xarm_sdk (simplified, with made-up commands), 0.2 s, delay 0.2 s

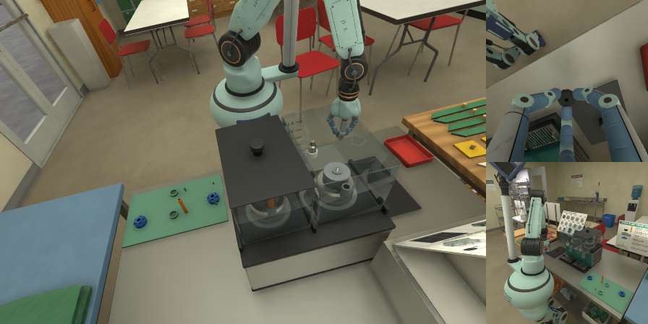R 254 280 828, 1 -1 -100, 85 53 0, 21, tips 0 -19 147, 16 9 146, -16 8 146. Base. Camera 868 -132 1418, -71 5 -70, 21 97 -15
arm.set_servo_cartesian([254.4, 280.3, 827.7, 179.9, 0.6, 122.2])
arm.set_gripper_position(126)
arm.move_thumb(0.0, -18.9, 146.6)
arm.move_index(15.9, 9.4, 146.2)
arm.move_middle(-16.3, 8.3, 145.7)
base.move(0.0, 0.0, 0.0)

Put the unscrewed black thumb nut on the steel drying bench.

arm.set_servo_cartesian([241.9, 289.8, 745.9, 179.6, 0.2, 102.4])
arm.set_gripper_position(38)
arm.move_thumb(0.0, -5.4, 140.4)
arm.move_index(3.0, -2.6, 138.2)
arm.move_middle(-3.6, -1.5, 138.7)
base.move(-0.2, 0.0, 0.0)
